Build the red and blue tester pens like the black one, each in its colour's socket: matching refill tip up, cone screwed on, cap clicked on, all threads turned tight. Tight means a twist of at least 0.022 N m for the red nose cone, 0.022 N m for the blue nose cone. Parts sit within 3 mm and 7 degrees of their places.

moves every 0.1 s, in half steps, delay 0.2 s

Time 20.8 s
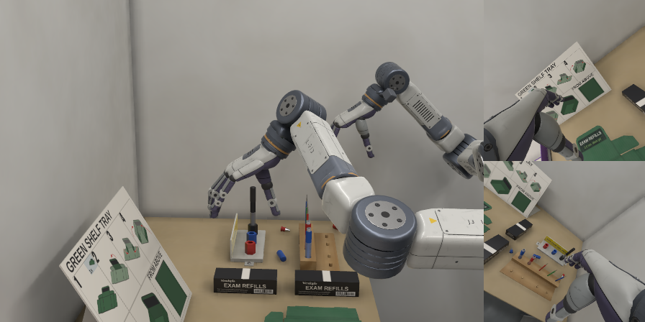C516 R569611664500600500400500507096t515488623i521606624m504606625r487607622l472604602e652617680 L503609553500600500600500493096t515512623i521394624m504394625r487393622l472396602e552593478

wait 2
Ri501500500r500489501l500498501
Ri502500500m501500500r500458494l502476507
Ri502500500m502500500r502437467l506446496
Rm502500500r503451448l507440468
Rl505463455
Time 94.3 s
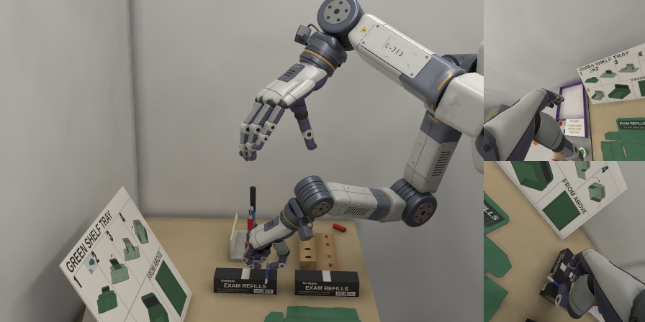C516 R514662600501597524400500506007t517531606i518563608m506544574r490540566l479539559e605634634 L516566508500600500592500540096t515512623i521394624m504394625r487393622l472396602e595549464

R500396500e451488494
R500408500e454488491
R500426500
R500448500
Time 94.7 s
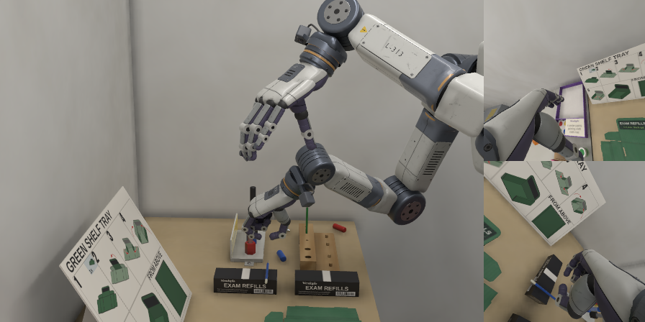C516 R514643600501597524400499506007t517531606i518563608m506544574r490540566l479539559e598632634 L516566508500600500592500540096t515512623i521394624m504394625r487393622l472396602e595549464

R500468500
R500486500
hold
hold
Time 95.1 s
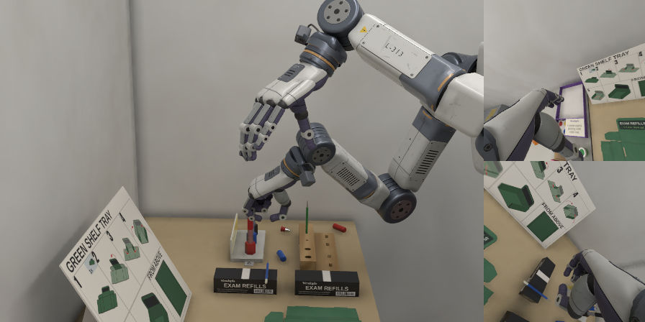C516 R514633600501597524400500506007t517531606i518563608m506544574r490540566l479539559e592631632 L516566508500600500592500540096t515512623i521394624m504394625r487393622l472396602e595549464

R500500500
hold
Rt500499501i499501502
Rt501493509i498509511
Rt501478517i497525517
Rt499465515i498534512
Rt498467507i500527504
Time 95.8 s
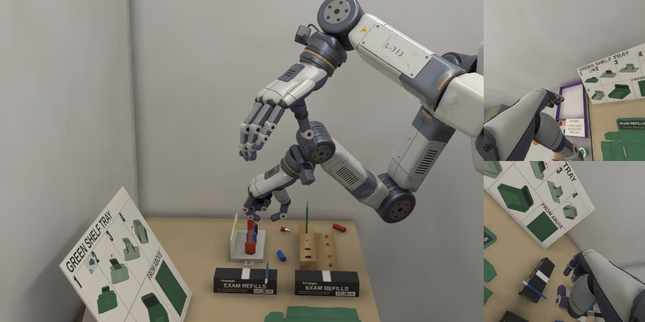C516 R514633600501597524400500506015t518527613i516569616m506544574r490540566l479539559e591630632 L516566508500600500592500540096t515512623i521394624m504394625r487393622l472396602e595549464

Rt498479500
Rt498491498i500508499
hold
hold
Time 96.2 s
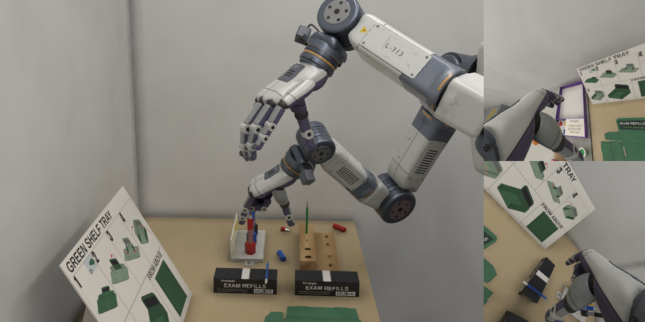C516 R514633600501597524400500506068t516490624i516602625m506544574r490540566l479539559e591630632 L516566508500600500592500540096t515512623i521394624m504394625r487393622l472396602e595549464

hold
hold
R500506506494502500500t500503501i500496501
R500512513487500500500t500511502i500489502
R501522527473500501500t500507502i500492502
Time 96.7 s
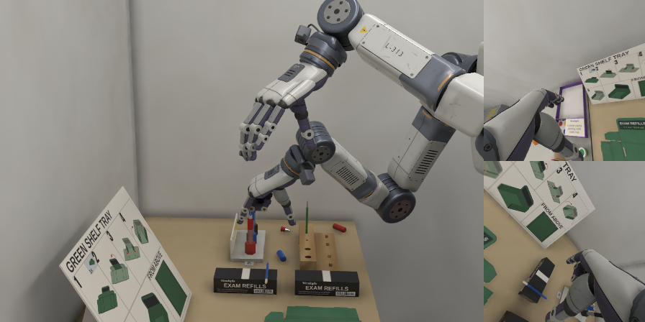C516 R514633600501597524400500506072t515488623i515606624m506544574r490540566l479539559e591630632 L516566508500600500592500540096t515512623i521394624m504394625r487393622l472396602e595549464

R503532537461500503500t500509502i500492502m500500498r500500498l500500498
R504544554448500504500t500509500i500490500m499500500r501500500l500500501
R504554560440500504500t500509499m500500501r500500501l500500501
R503558567436500506500t500506499i500493499m500500501r500500501l500500501
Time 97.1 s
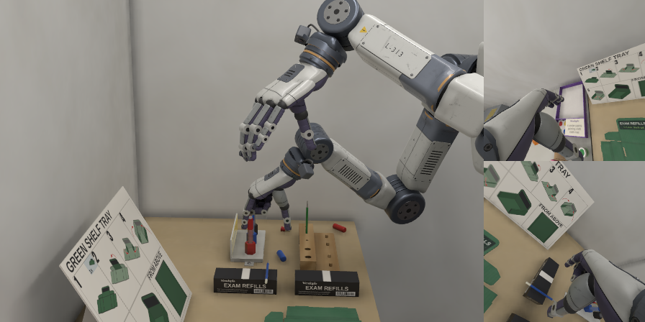C516 R514638605500600506400500507056t515498625i515594626m506544573r490540565l479539558e598632635 L516566507500600500592500540096t515512623i521394624m504394625r487393622l472396602e595549464

R503560567434500506500t500508499i500490499
R503560567434500506500t500511500i500489500
R503560563434500505500t500511500i500488500
R504556558440500504500t500510500i500488500
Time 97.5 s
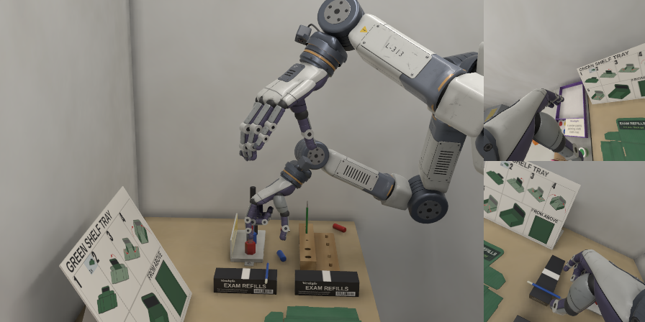C516 R515648615497594465400499506038t515509624i515581625m506544575r490540566l479539560e615634640 L516566508500600500592500540096t515512623i521394624m504394625r487393622l472396602e595549464

R502546548449500506500t500509500i500488500
R501534533463500505500t500509500i500495500
R500520519475500502500t500510500i500495500
R501508508t500503499i500495499m500500499r500500499l500500499
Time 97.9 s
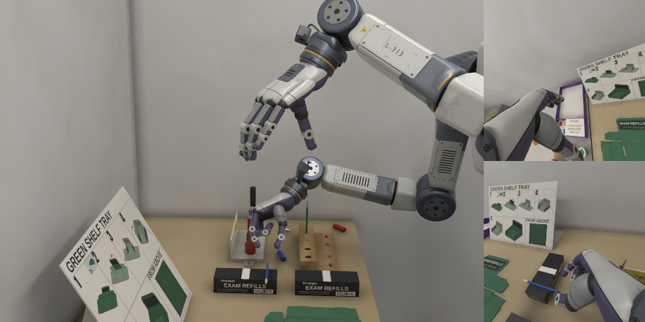C516 R515658625495575434400499506018t515522625i515566626m506544574r490540566l478539560e622633643 L516566508500600500592500540096t515512623i521394624m504394625r487393622l472396602e595549464

Rt500503500i500498500m500500499r500499500l501500500
R500500500t500503499i500497499r500500499
Rt501507499i501494499m500500497r500500498l500501498
Rt500501500i500499500m500500501r500501500l500501500
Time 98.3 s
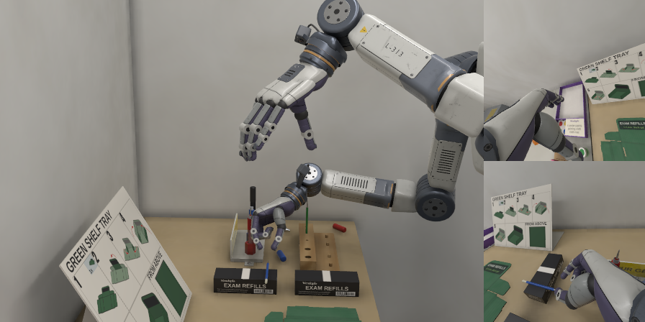C516 R515659627494569428400499507010t515528624i516563625m506544574r490540566l479539559e622633642 L516566508500600500592500540096t515512623i521394624m504394625r487393622l472396602e595549464

Rt500503499i500497499m500500499r500500499l500500499
Rt499498501i499504501m500500502r500500501l500500501
Rr500500501
Rl500500501
hold
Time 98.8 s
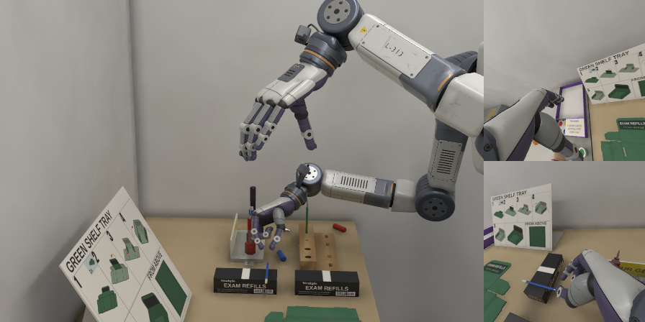C516 R515659626494570428400499507004t515533623i516559624m506543573r490540565l479539559e622633642 L516566508500600500592500540096t515512623i521394624m504394625r487393622l472396602e595549464

Ri500501500
R501502496
R500506489
R503512478
R502516465500502500500
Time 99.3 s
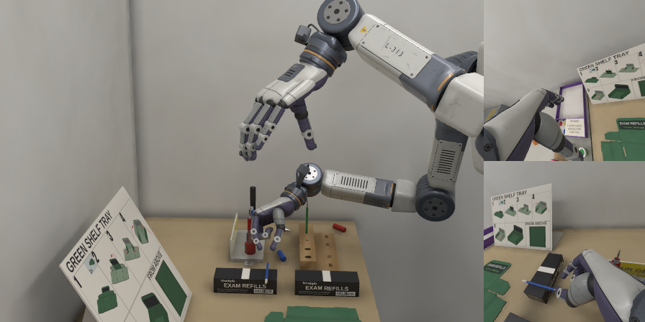C516 R515659626494570429400499506008t515530625i515563625m506544574r490540566l478539559e622633642 L516566508500600500592500540096t515512623i521394624m504394625r487393622l472396602e595549464

R504522458
R503528461
R503530471e509502490
R501526485e507498508
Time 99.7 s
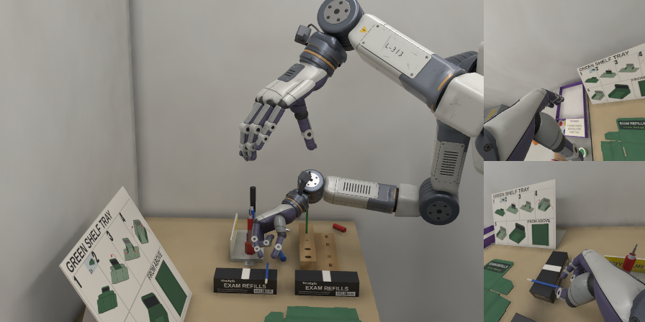C516 R516663620494570429400499507008t515530625i515563625m506544574r490540566l478539559e623634639 L516566508500600500592500540096t515512623i521394624m504394625r487393622l472396602e595549464

R501518497e507496514
R501510502e503498509
Re503498503
hold
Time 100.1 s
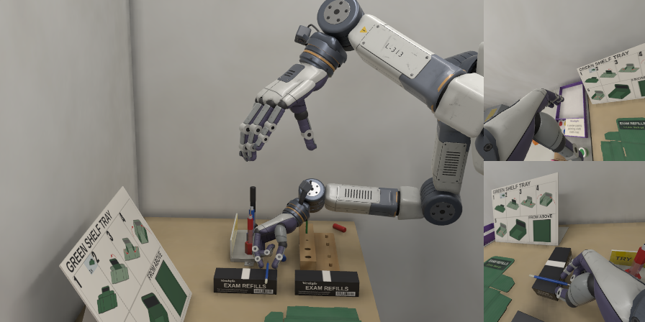C516 R516667617494570429400499507008t515530625i515563625m506544574r490540566l478539559e624634639 L516566508500600500592500540096t515512623i521394624m504394625r487393622l472396602e595549464

Rt500506500i500495500
hold
Rt500506500i500494500
Rt500505500i501494500
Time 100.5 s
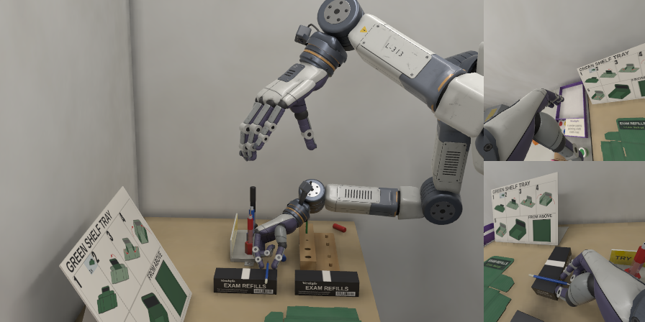C516 R516667617494570429400499507004t515533625i515561626m506544574r490540566l478539559e624634639 L516566508500600500592500540096t515512623i521394624m504394625r487393622l472396602e595549464

Rt500505500i501494500
Rt500505500i501494500
Rt501504498i501495498m500500499
Rt501506497i501494497m500500497r500500497l501500498
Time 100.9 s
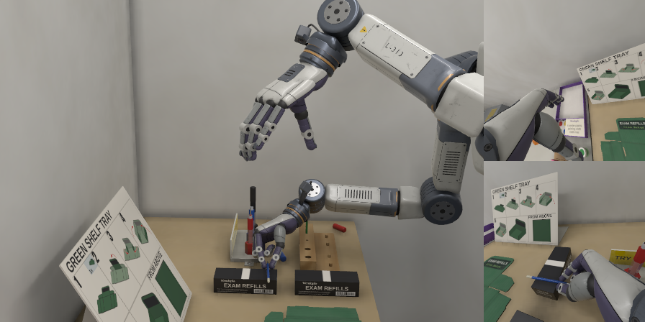C516 R516667617494570429400499507000t515538625i516556626m506544574r490540566l478539559e624634639 L516566508500600500592500540096t515512623i521394624m504394625r487393622l472396602e595549464

hold
Rt501506498i500499499m500500497r500500497l501500497
Ri500499499m500500497r500500497
Rr500501498l500500498
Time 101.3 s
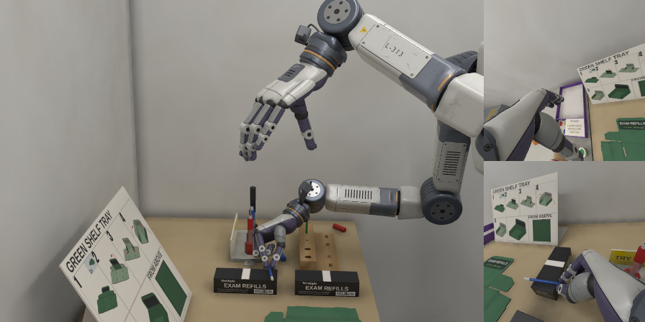C516 R516667617494570429400499507000t515536625i517552626m506544571r490540563l479539558e624634639 L516566508500600500592500540096t515512623i521394624m504394625r487393622l472396602e595549464

Rm500500498l500501499
R500498500
R500494500
R500488500
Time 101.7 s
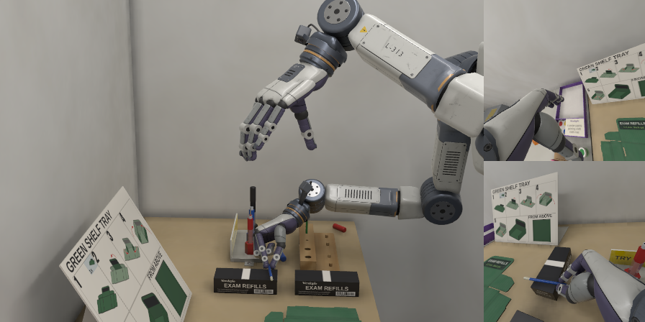C516 R516667617494570429400499507000t515536625i517552626m506544568r490541561l479540555e624634639 L516566508500600500592500540096t515512623i521394624m504394625r487393622l472396602e595549464

R500478500
R500466500
R500458500
R500460500
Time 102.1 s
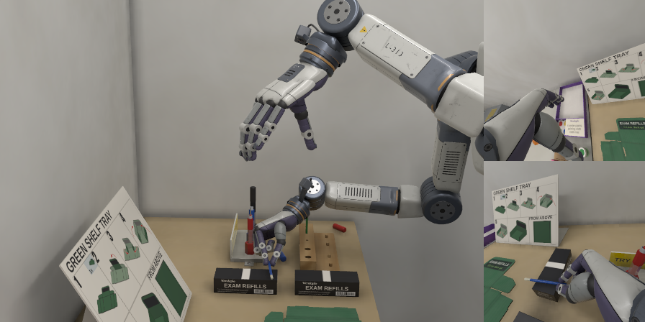C516 R516664617494570429400499507000t515536625i517552626m506544568r490541561l479540555e625634640 L516566508500600500592500540096t515512623i521394624m504394625r487393622l472396602e595549464

R500468500
R500478500
hold
R500496500498500501500
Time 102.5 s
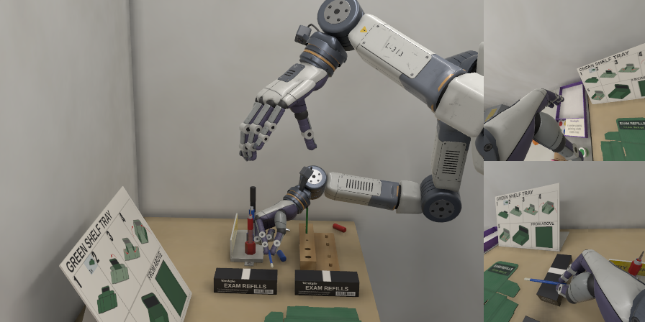C516 R516658617494570429400499507000t515536625i517552626m506544568r490541561l479540555e625633641 L516566508500600500592500540096t515512623i521394624m504394625r487393622l472396602e595549464

hold
hold
hold
hold
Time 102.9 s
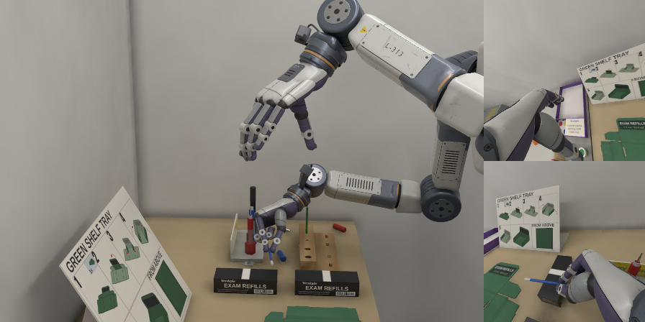C516 R516657617494569428400498508000t515536625i517552626m506544568r490541561l479540555e625633642 L516566508500600500592500540096t515512623i521394624m504394625r487393622l472396602e595549464

hold
R499492498502500499500
R499482498504500501500
R499462498506500500500
R500444500510500499500
R496422506518502498500
R490414514528502496500
